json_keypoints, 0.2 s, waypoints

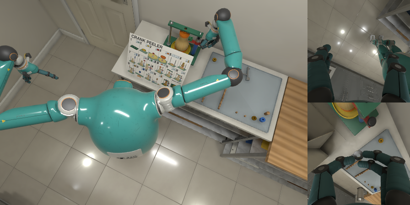R 376 -538 244, 0 1 -100, 39 -92 -1, 10, tips 0 -17 130, 12 16 132, -12 4 129. L 232 430 277, 0 0 -100, 0 -100 0, 126, tips 0 75 145, 12 -74 147, -12 -74 147. Base. Camera -232 -150 1131, 30 -3 -95, -9 -100 0
{"right": {"points": [376.6, -539.7, 364.2, 370.5, -524.3, 244.4, 382.3, -551.8, 244.0], "thumb": [0.0, -16.9, 129.9], "index": [11.5, 15.7, 131.6], "middle": [-11.5, 4.4, 129.2]}, "left": {"points": [232.3, 430.0, 396.8, 232.0, 356.9, 276.8, 232.0, 503.0, 276.8], "thumb": [0.0, 75.1, 145.4], "index": [11.5, -74.0, 146.6], "middle": [-11.5, -74.0, 146.6]}, "base": [0.0, 0.0, 0.000]}

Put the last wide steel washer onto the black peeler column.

{"right": {"points": [439.4, -524.0, 382.9, 436.3, -513.3, 263.0, 441.7, -532.5, 262.8], "thumb": [0.0, -14.1, 127.9], "index": [11.5, 10.7, 128.8], "middle": [-11.5, 5.1, 129.0]}, "left": {"points": [231.4, 430.3, 397.6, 231.8, 357.1, 277.7, 231.8, 503.2, 277.6]}, "base": [0.4, 0.0, 0.001]}
